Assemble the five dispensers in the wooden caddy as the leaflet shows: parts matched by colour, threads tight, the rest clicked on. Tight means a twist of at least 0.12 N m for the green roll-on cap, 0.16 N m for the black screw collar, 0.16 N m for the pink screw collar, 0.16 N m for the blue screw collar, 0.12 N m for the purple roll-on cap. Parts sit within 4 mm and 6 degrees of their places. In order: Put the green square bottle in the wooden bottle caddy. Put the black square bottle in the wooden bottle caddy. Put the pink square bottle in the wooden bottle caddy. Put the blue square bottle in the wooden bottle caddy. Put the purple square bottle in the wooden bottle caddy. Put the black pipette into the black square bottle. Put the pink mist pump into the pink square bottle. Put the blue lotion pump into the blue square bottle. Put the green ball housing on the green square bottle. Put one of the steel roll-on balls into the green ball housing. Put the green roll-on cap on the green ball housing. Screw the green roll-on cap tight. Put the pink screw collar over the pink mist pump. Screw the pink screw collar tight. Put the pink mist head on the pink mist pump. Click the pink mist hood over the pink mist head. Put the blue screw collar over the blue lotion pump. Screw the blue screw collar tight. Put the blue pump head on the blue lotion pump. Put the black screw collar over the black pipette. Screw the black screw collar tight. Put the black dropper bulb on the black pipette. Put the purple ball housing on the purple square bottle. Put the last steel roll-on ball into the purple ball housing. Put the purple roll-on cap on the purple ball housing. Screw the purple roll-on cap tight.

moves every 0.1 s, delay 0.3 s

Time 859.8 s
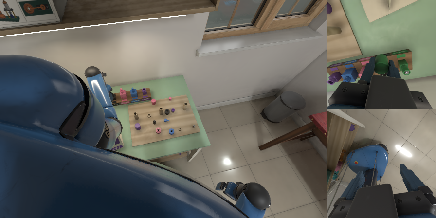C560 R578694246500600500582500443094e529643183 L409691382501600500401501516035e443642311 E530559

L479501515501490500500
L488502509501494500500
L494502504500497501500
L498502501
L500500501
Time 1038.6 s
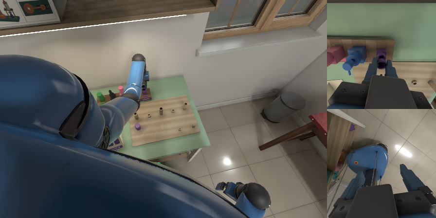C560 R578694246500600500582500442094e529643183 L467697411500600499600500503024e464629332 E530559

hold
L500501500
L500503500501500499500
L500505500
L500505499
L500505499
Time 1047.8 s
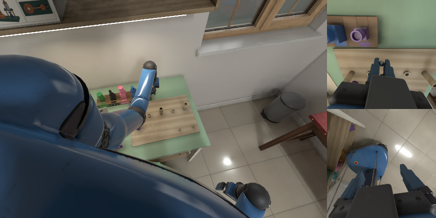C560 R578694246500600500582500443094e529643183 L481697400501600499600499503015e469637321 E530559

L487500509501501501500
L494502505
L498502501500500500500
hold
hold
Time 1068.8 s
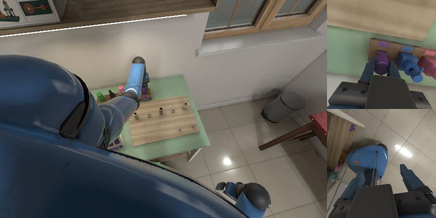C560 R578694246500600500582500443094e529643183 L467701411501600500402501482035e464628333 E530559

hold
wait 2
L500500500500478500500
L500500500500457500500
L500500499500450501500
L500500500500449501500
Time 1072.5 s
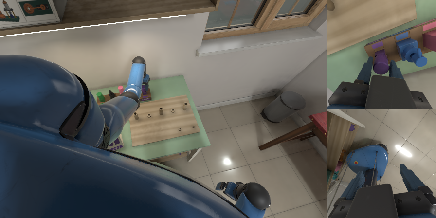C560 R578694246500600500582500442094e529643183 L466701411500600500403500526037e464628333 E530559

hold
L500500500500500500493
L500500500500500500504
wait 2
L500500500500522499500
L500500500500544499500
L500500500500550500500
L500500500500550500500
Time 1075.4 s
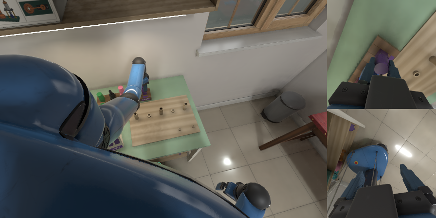C560 R578694246500600500582500443094e529643183 L466701411500600500550500414035e464629332 E530559

L500500500500550499500
L500500500500550500500
L500500500501551500500
L500500500500551499500
L500500500500551499500
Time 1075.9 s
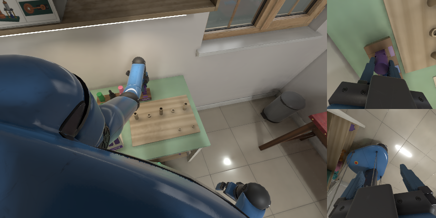C560 R578694246500600500582500443094e529643183 L467701411500600500448500414035e464628333 E530559

L500500500500547500514
L500500500500529500509
L500500500500510500500
hold
hold
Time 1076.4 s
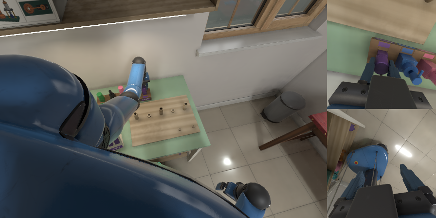C560 R578694246500600500582500443094e529643183 L466701411500600499402500479035e464628333 E530559

hold
hold
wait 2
L500499500500478500500
L500499500500456500500
L500500500500448500500
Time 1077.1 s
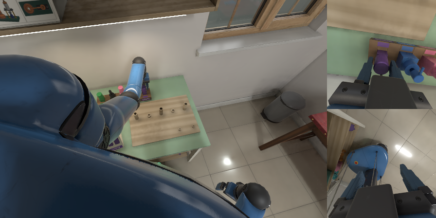C560 R578694246500600500582500442094e529643183 L466701411500600499402500482044e464628333 E530559

L500500499500448500500
L500500499500448501500
L500500500500448501500
L500499501500448500500
L500499500500448500500
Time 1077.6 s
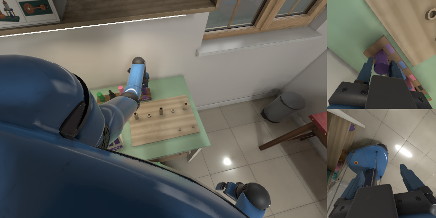C560 R578694246500600500582500442094e529643183 L466701411501600500447500415044e464628333 E530559

L500499500500448501500
L500500500500448501500
L500500500500447500500
L500500500500447500500
L500499500500448500500
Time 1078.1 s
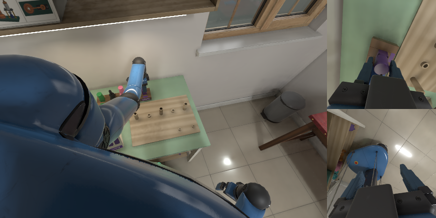C560 R578694246500600500582500443094e529643183 L466701411500600500543500410044e464629332 E530559

L500499500500448500500
L500500500500448500500
L500500500500448500500
L500499500500448500500
L500499500499448500500
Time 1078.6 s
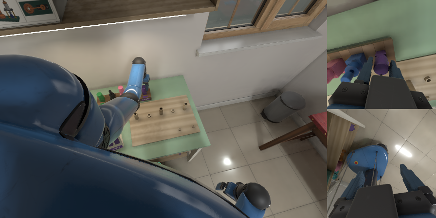C560 R578694246500600500582500442094e529643183 L466701411500600501599500488044e464629332 E530559

L500500500499448500500
L500500500500447501500
L500500499500448501500
L500500499500452500486
L499500499500470500500
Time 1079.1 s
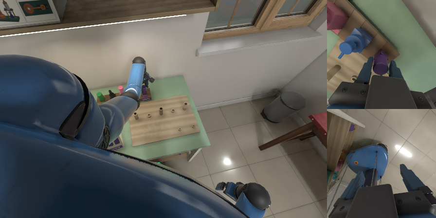C560 R578694246500600500582500443094e529643183 L466701412500600500563500578044e464628333 E530559

L500500500500489500500
hold
hold
hold
hold
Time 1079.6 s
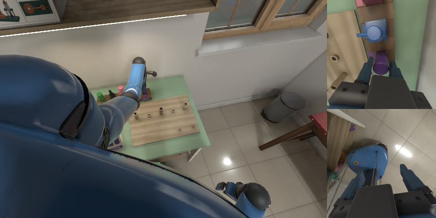C560 R578694246500600500582500443094e529643183 L466701411500600500511500599044e464628333 E530559

hold
L499500500500523500500
L500500500500545500490
L500500500500552500500
L500500500500553500500
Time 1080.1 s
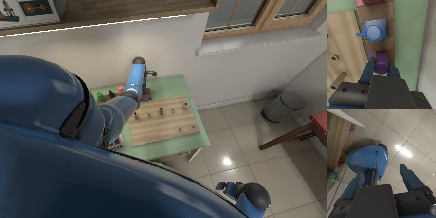C560 R578694246500600500582500443094e529643183 L466701411500600500516500599036e464628333 E530559

L499500500500553499500
L499500500500553500500
L500500500500553500500
L500500500500553500500
L500500500500553500500
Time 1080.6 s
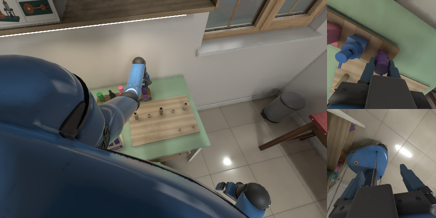C560 R578694246500600500582500443094e529643183 L466701411500600500592500540035e464628333 E530559

L500500500500554500500
L500500500500554500500
L500500500500555499500
L499500500500556499500
L499500500500551500500
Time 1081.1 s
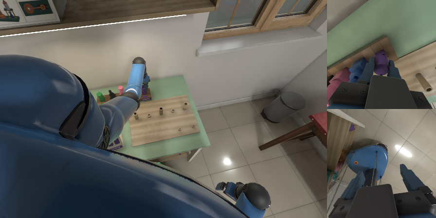C560 R578694246500600500582500442094e529643183 L467702411500600500583500444035e464628333 E530559

L499500500500533500500
hold
hold
hold
L499500500500502500514
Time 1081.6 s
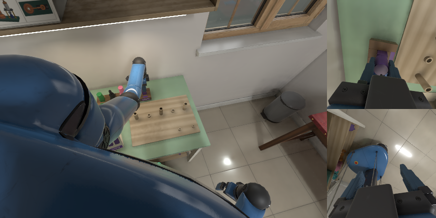C560 R578694246500600500582500442094e529643183 L466702411500600500519500402035e464628333 E530559

L499500500500502500511
hold
hold
hold
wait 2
L501499500
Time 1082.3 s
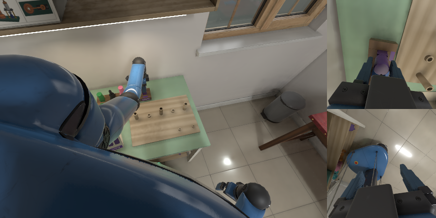C560 R578694246500600500582500443094e529643183 L466702411500600500518500402046e464628333 E530559

hold
hold
hold
L500490500
L499480498501499500540
L495475490502493500540
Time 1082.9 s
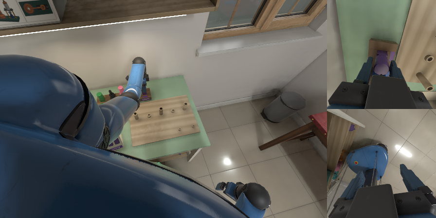C560 R578694246500600500582500443094e529643183 L466701411500600500517500401046e464628333 E530559

L491473479504486500540
L488472471506480500540
L485472466508475500528
L484473464509473499500
L485474465509472497500
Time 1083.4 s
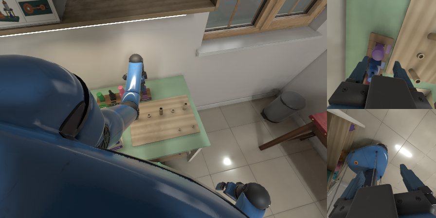C560 R578694246500600500582500442094e529643183 L464690405500600505531505405073e463635325 E530559

L485474466509471496500
L485475466509471496500
L485475466509473495500
L485474466508475494500
L487479470506481495500
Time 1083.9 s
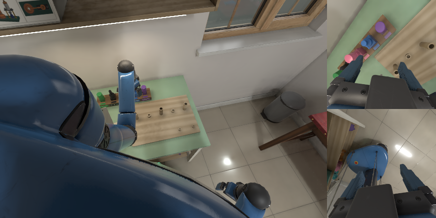C560 R578694246500600500582500443094e529643183 L455674386497597523575517436094e460648302 E530559

L490486476504487497500
L493493485502492498500
L496498492501496499500
L498501497
hold
